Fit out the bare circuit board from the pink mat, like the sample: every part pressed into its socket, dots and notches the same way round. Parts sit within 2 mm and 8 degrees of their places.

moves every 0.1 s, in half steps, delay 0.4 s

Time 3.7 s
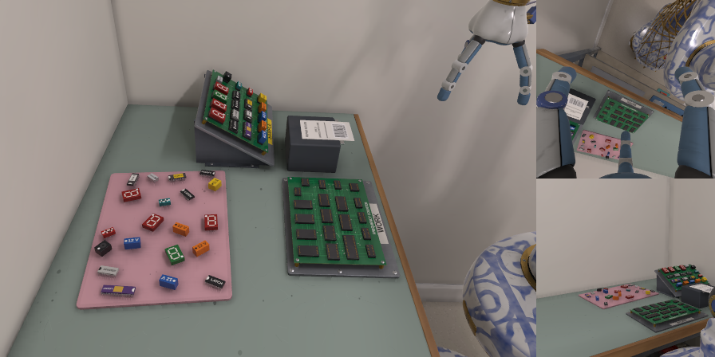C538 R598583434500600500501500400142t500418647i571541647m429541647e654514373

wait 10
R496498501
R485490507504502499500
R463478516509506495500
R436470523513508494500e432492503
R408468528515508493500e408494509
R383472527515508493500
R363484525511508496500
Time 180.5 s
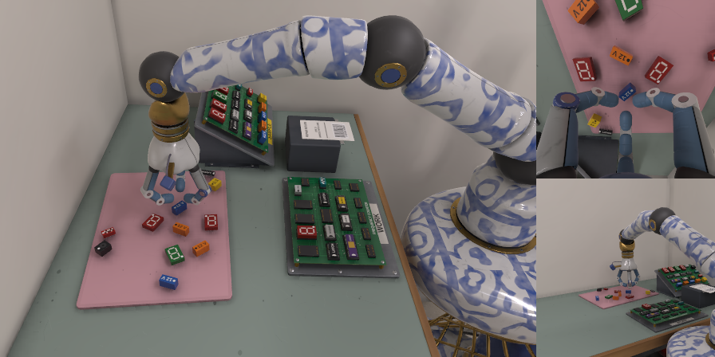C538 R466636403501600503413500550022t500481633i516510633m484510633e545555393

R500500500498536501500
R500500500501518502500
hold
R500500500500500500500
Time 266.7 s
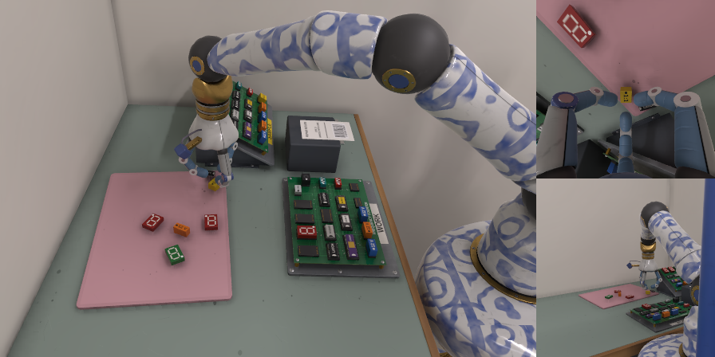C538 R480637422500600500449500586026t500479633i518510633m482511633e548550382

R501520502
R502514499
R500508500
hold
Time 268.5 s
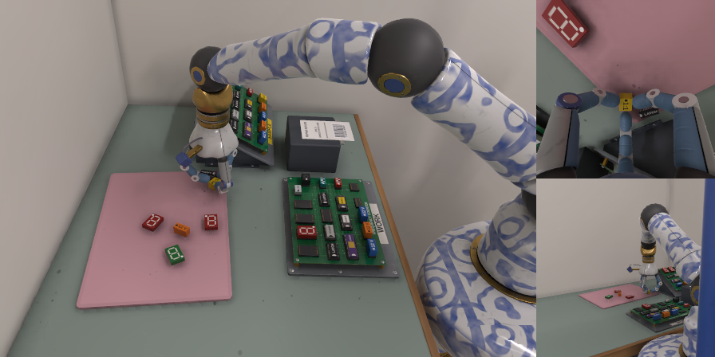C538 R480642422500600500449500586022t500483633i515511631m482511633e547552383

R500486500
R500468500
R500456500
R502468499
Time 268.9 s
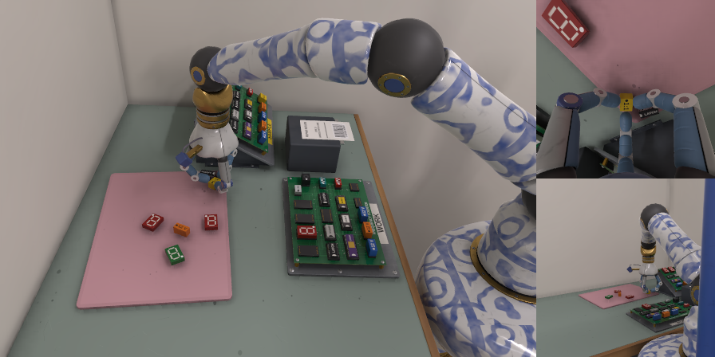C538 R480642422500600500449500586022t500483633i515511631m482511633e547552383

hold
R501498502
hold
R502496499
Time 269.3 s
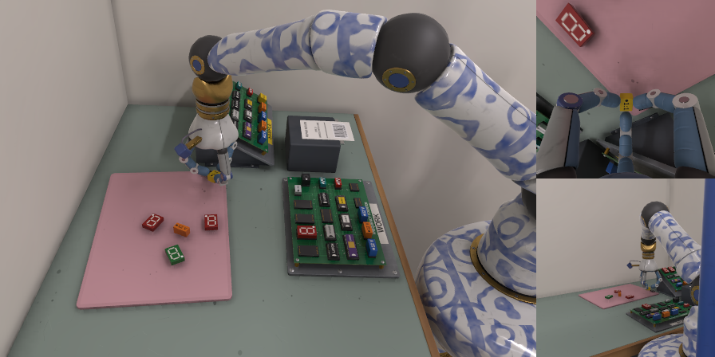C538 R480636422500600500449499586022t500483633i515511631m482511633e548550383

R512482498500496500500
R525468500500490500500
R553462502500484500500
R580466501500480500500
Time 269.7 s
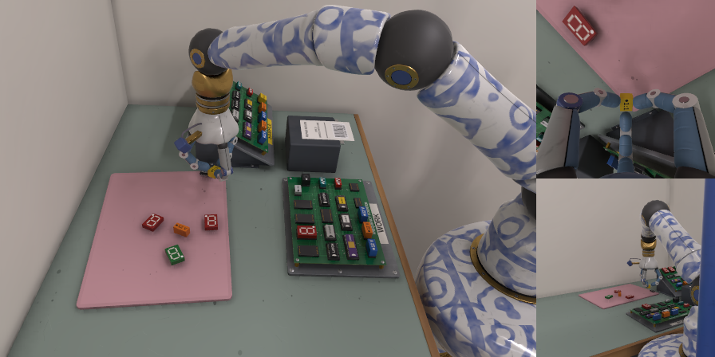C538 R480634422500600500449500586022t500483633i515511631m482511633e549549383

R599472502503478501500
R610480502503476501500
R614488501500476500500
R616492500500476500500e582446494
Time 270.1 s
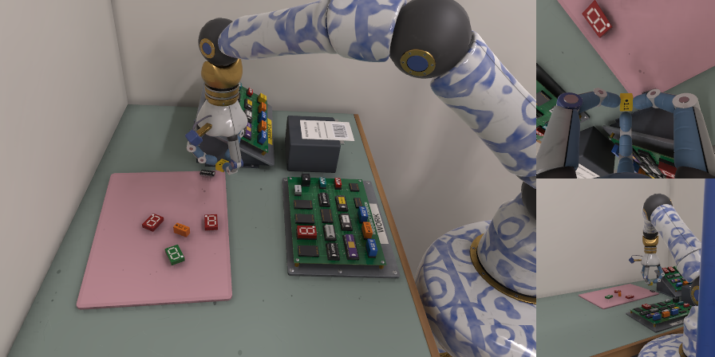C538 R486629422499600501444499583022t500483633i515511631m482511633e554543381

R614498503502476499500
R616502502502474499500
R614508503500476500500
R613514504500476500500
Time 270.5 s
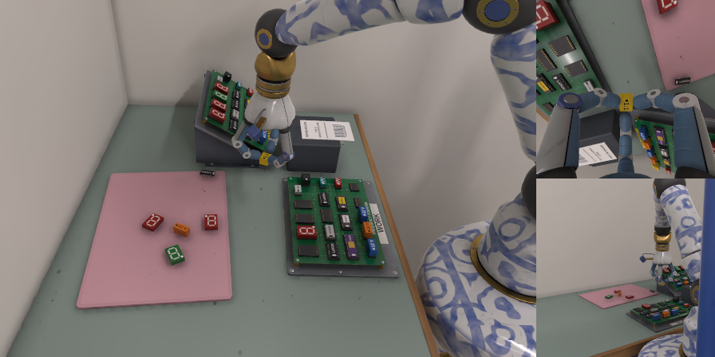C538 R508624423497600502431497572022t500483633i515511631m482511633e571527380

R599522502500478500500
R582528501500480500500
R558530502501486497500
R532528502501490497500
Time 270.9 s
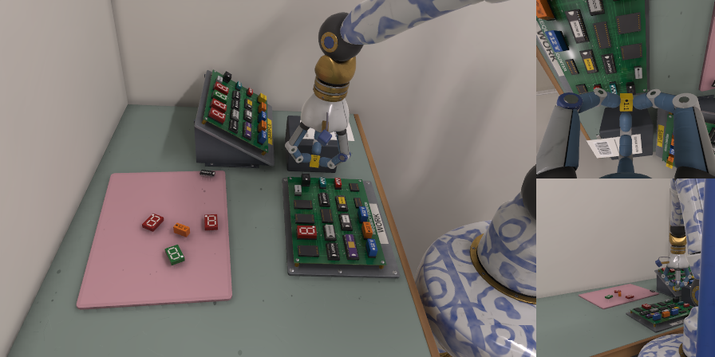C538 R533624424495600502419495558022t500483633i515511631m482511633e590518380

R515518499
hold
hold
hold
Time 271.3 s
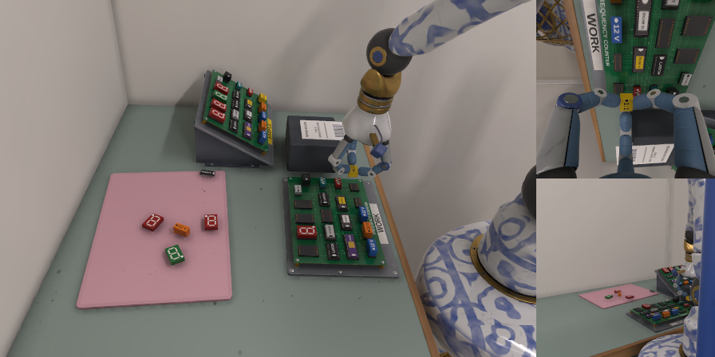C538 R550630424494600502411494546022t500483633i515511631m482511633e601515382

R499510504
R500518506503502501500
R499520504
R500516500
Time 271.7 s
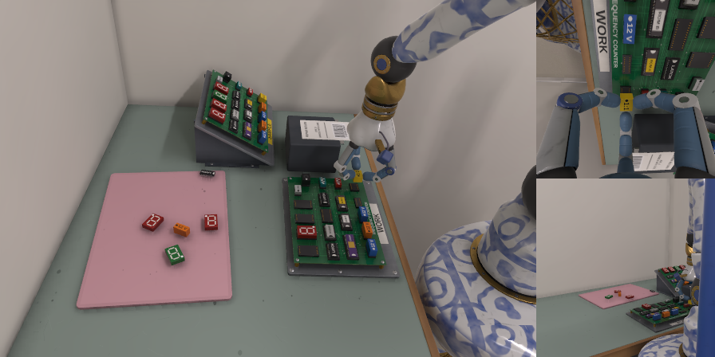C538 R552632424495600502410495544022t500483633i515511631m482511633e601515382

R500512500
R500508500
R500506500
R500506500
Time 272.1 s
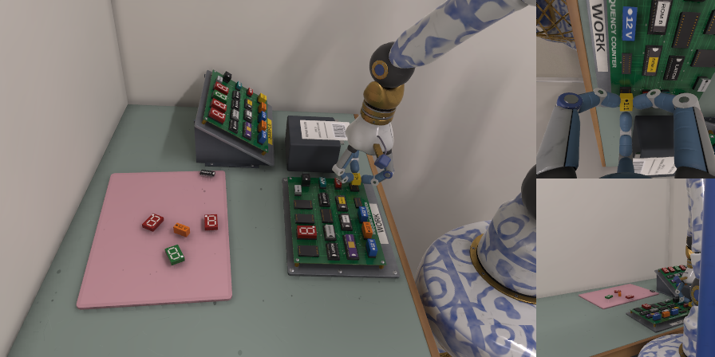C538 R552635425495600503411494545022t500483633i515511631m482511633e598516382

hold
R500502500
hold
hold
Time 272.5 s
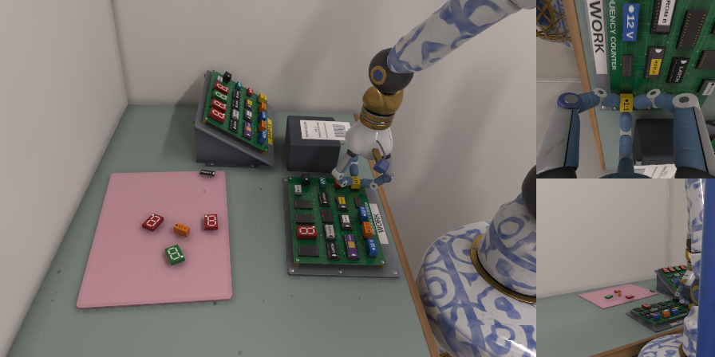C538 R552637425495600503411494545022t500483633i515511631m482511633e596516383

R500500500
R500498500
hold
R501498502498500501500
R499502503
